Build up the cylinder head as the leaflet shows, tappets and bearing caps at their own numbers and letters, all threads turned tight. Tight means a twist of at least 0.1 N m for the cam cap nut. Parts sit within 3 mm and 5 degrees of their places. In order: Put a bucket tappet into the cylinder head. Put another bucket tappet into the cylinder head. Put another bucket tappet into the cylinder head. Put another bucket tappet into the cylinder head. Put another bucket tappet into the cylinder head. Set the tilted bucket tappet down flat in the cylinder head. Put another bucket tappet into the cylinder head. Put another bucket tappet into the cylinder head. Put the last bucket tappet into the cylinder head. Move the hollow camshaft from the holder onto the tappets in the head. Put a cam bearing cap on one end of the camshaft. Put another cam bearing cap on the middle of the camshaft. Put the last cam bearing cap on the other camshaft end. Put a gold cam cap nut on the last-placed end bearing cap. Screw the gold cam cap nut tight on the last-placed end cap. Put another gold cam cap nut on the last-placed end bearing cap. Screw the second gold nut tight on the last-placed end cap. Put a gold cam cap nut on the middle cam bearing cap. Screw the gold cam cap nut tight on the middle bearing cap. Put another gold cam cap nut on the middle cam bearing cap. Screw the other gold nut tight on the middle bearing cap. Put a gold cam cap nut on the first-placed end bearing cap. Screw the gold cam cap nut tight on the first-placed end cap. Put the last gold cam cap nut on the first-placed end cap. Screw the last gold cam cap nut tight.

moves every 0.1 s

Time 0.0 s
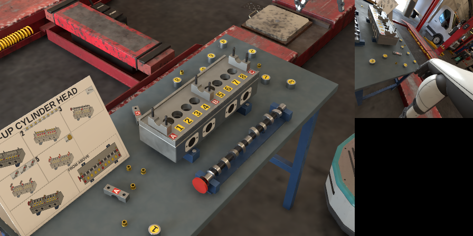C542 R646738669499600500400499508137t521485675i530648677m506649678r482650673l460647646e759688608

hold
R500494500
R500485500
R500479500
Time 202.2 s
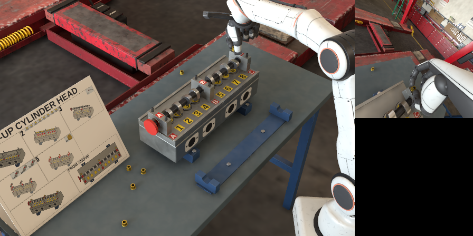C542 R556743605500600500521500598000t512553656i536575658m509563599r486558588l469558580e602661482

Rt508505497i495495496
Rt509505497i495495496
Rt509505496i495495496
Rt509506496i496494496
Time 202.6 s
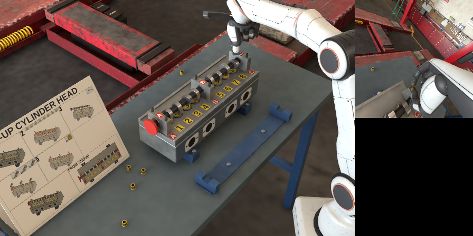C542 R556743605500600500521500598000t519550656i530579658m509563599r486558588l469558580e602661482

Rt508507497i497494496
Rt506507497
Rt502499500i499500499
Rt500496500i499503499
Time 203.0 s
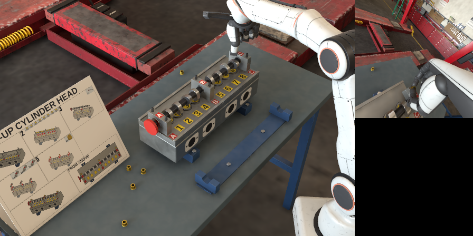C542 R556743605500600500521500598000t525550655i526580658m509563599r486558588l469558580e602661482

Rt500495500i499504500
Rt497496500i502503500
Rt492500500i507500500
Rt487504500i511496500
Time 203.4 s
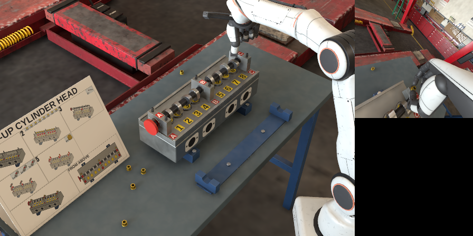C542 R556743605500600500521500598007t521545655i529584658m509563599r486558588l469558580e602661482

Rt488506500i510494500
Rt494506499i505494499
Rt501507499i499494498
Rt506508498i495492497
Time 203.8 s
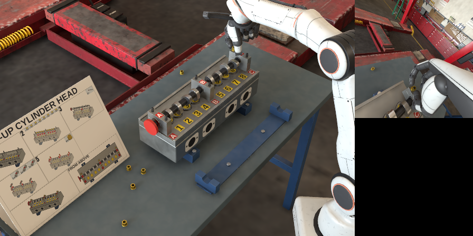C542 R556743605500600500521500598000t511553654i538576657m509563599r486558588l469558580e602661482

Rt507508498i495492497
Rt507505499i496495498
Rt508504498
Ri496496497
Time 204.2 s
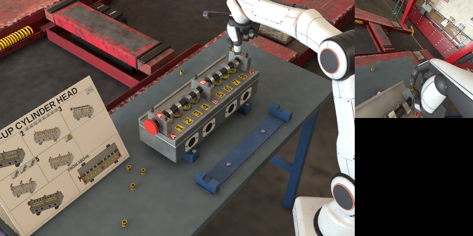C542 R556743605500600500521500598000t513553656i535576658m509563599r486558588l469558580e602661482

Rt508505497i495496496
Rt509505497i495495496
Rt509505497i495495496
Rt508506497
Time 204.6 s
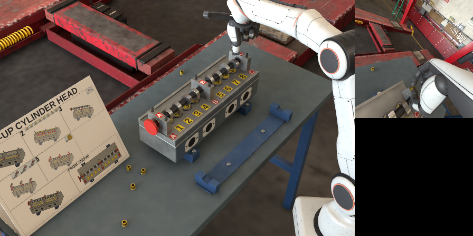C542 R557743605499600500521500598000t520551655i529579658m509563599r486558588l469558580e602661482

Rt507506497i498493496
hold
Rt502497500i499502499
Rt501494500i499505499
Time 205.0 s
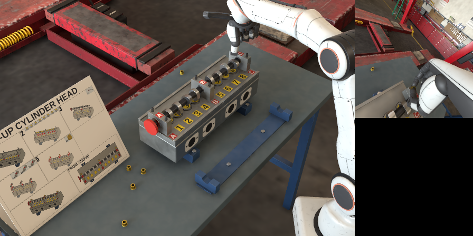C542 R557743605500600500521500598001t524549655i526580658m509563599r486558588l469558580e602661482

Rt499495500i500504500
R500499499t494498500i505502500
Rt489503500i510498500
Rt488506500i512495500
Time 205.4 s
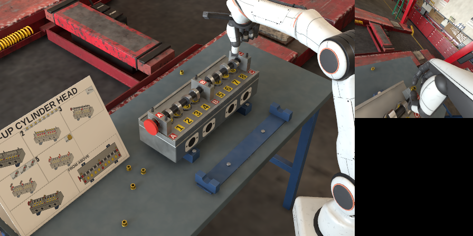C542 R556744605500600500521500598007t520545655i529584657m509563599r486558588l469558580e602661482

Rt492506500i508494500
Rt498506499i501493499
Rt504508499i496492498
Rt506508498i494492497
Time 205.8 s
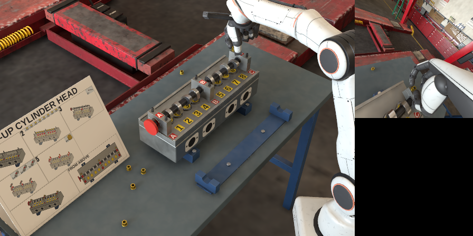C542 R556744605500600500521500598000t512554655i537575656m509563599r486558588l469558580e602661482

Rt507505499i496495498
Ri496495497
Rt508505498i496495497
Rt508505497i495495496
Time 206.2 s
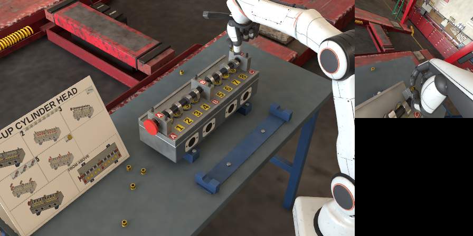C542 R556743605500600500521500598000t514552656i534577658m509563599r486558588l469558580e602661482

Rt508505497i495495496
Rt508505496i495495495
Rt509506496
Rt509506496i498494496
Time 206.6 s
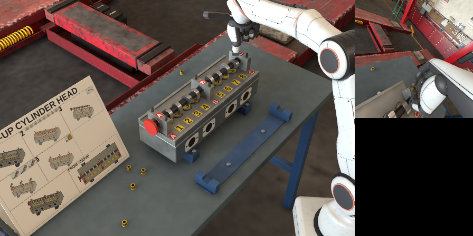C542 R557743605500600500521500598000t519550655i528580658m509563599r486558588l469558580e602661482

Rt507507497
Rt503499500i499501500
Rt501496500i499504500
Rt500495500
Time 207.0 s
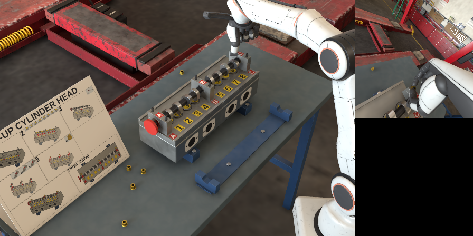C542 R556743605499600500521500598003t525548655i526582658m509563599r486558588l469558580e602661482

Rt496497500i503503500
Rt491501500i508499500
Rt487505500i511496500
Rt489506499i509494499
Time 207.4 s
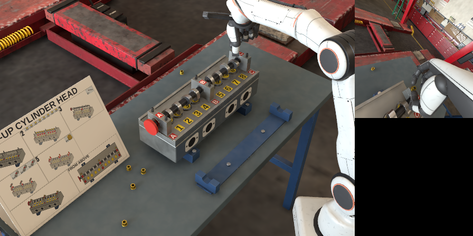C542 R556744605500600500521500598006t518546655i532583658m509563599r486558588l469558580e602661482

Rt496506500i504494499
Rt502507499i498493498
Rt507508498i495492497
Rt507506499i495494498
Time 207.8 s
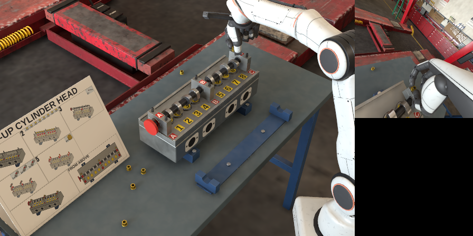C542 R556743605500600500521500598000t512554655i536575656m509563599r486558588l469558580e602661482

hold
Rt507505498i496495497
Rt507505497i496495497
Rt508505496i495495496
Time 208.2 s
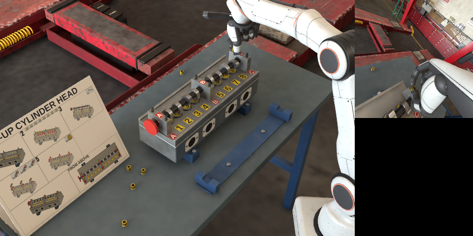C542 R556743605499600500521500598000t515552656i534577658m509563599r486558588l469558580e602661482

Rt509505496
Rt509506496i496494496
Ri497494496
Rt506507496
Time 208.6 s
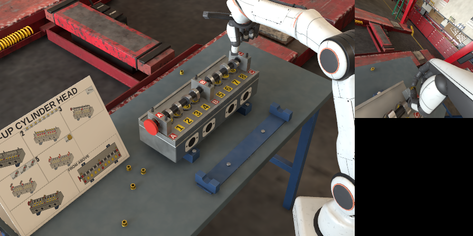C542 R556743606500600500521500598000t523550655i527579658m509563599r486558588l469558580e602661482

Rt502500499i498500499
Rt501497500i499503499
Rt500495500i499505499
Rt498496500i501503500
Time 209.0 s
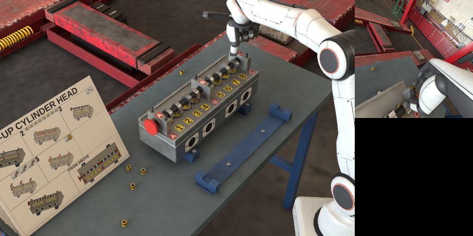C542 R556744605500600500521500598005t525547655i526583657m509563599r486558588l469558580e602661482

Rt493499500i506501500
Rt488503500i510497500
Rt487506500i511494500
Rt493506500i507494500
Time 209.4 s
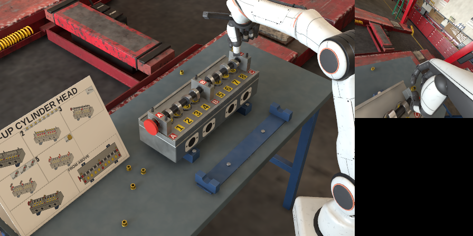C542 R556744605500600500521500598002t512548655i536581657m509563599r486558588l469558580e602661482

Rt500507500i500493499
Rt505508499i495492498
Rt507508498i494492497
Rt507505499i496495498
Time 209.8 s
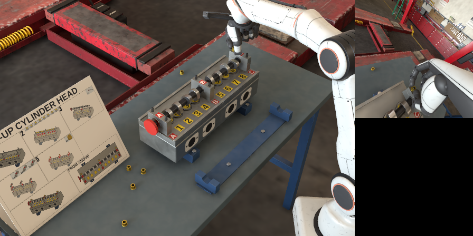C542 R556743605500600500521500598000t512554656i536575657m509563599r486558588l469558580e602661482

Rt508505498i497495497
Rt508505497i496495496
Rt508505496i495496496
Rt509505496i495495496
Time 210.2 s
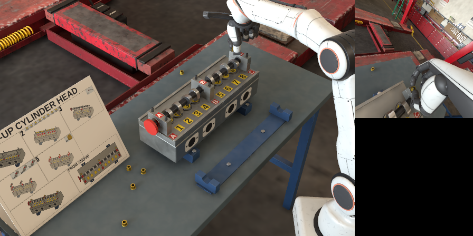C542 R556743605500600500521500598000t516552656i533578658m509563599r486558588l469558580e602661482

Rt509505496i496494496
Rt508506497i496494496
Rt507507497
hold
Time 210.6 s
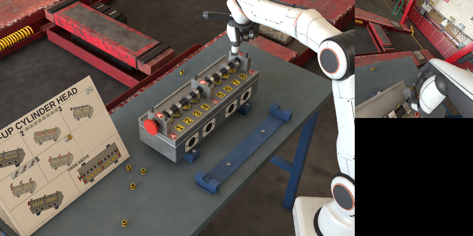C542 R556743605500600500521500598000t523550655i526580658m509563599r486558588l469558580e602661482

Rt502498500i500502499
Rt501495500i499504499
Rt500494500i500504499
Rt495497500i504502500
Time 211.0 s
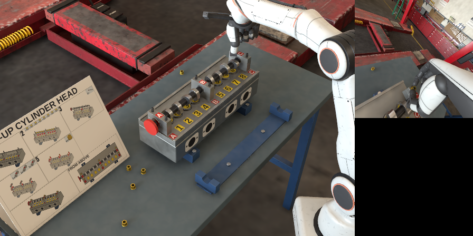C542 R556744605500600500521500598006t525546655i525583657m509563599r486558588l469558580e602661482

Rt490501500i509499500
Rt487505500i511495500
Rt490507500i508494500
Rt497507500i503494500
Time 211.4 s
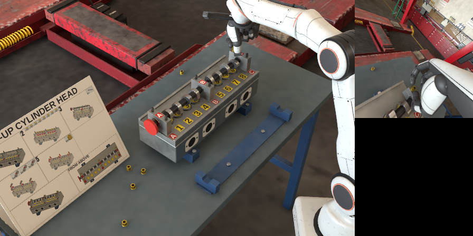C542 R556744605500600500521500598000t511550655i538579657m509563599r486558588l469558580e602661482

Rt504508499i498493498
Rt507508498i495492497
Rt507505499
Ri497496498
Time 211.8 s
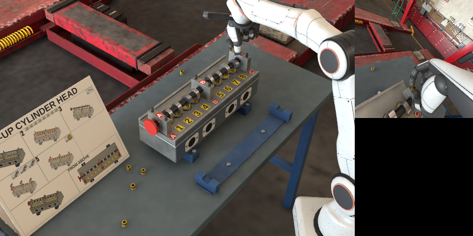C542 R556743605500600500521500598000t512554655i536574657m509563599r486558588l469558580e602661482

Rt507504498i496497498
Rt508504497
Rt509504497i495497497
Rt509505497i495496497
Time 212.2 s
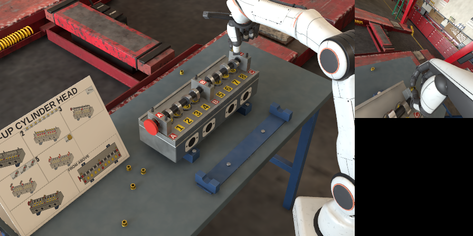C542 R556743605500600500521500598000t516552656i533576657m509563599r486558588l469558580e602661482

Rt508505497i495496497
Rt508506496
hold
Rt503499500i499501500
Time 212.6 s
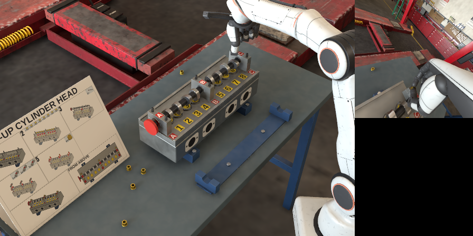C542 R556743605500600500521500598000t524550655i526579658m509563599r486558588l469558580e602661482

Rt501495500i499504499
Rt501494500i499505499
Rt497496500i502503500
Rt492500500i507500500
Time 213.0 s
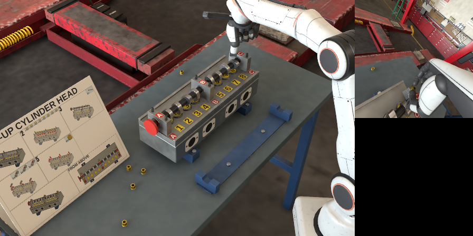C542 R556744605500600500521500598007t524545655i526584657m509563599r486558588l469558580e602661482

Rt487504500i511496500
Rt488507500i510494500
Rt494507500i505494500
Rt501507499i499494498
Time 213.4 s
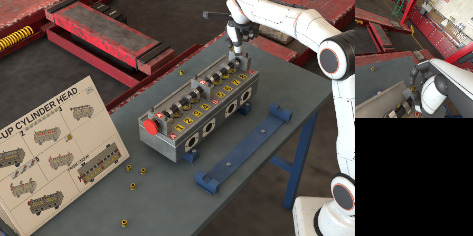C542 R556744605500600500521500598000t510551655i538578657m509563599r486558588l469558580e602661482

Rt506508498i495492497
Rt507508498i495492497
Rt507505499i497496499
Rt507504498i497497498
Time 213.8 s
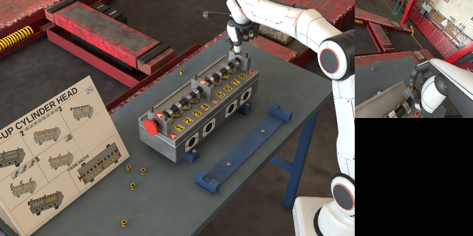C542 R556743605500600500521500598000t513554655i535574657m509563599r486558588l469558580e602661482

Rt508504498i496497498
Rt508504497i495497497
Rt509504497i495496497
Rt509505497i496496497
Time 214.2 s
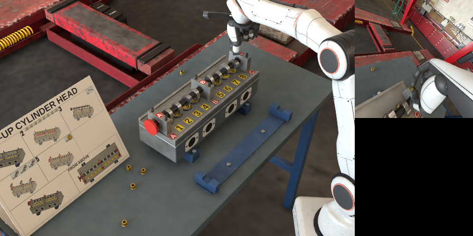C542 R556743605499600500521500598000t518551655i530578658m509563599r486558588l469558580e602661482

Rt508506497i497495497
Rt507506497
hold
Rt502497500i499503499
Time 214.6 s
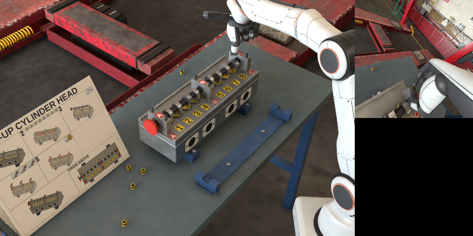C542 R556743605500600500521500598000t524551655i526579658m509563599r486558588l469558580e602661482

Rt501494500i499506499
R500500499t499494500
Rt494498500i505502500
Rt489502500i510497500
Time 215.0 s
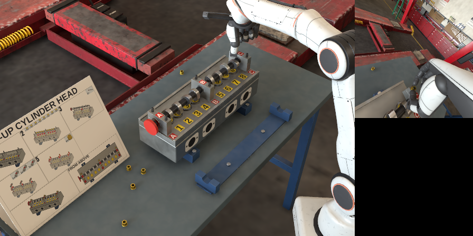C542 R556744605500600500521500598008t523545655i527585657m509563599r486558588l469558580e602661482

Rt487506500i511494500
Rt491507500i507494500
Rt498507500i501494500
Rt505508499i497492498
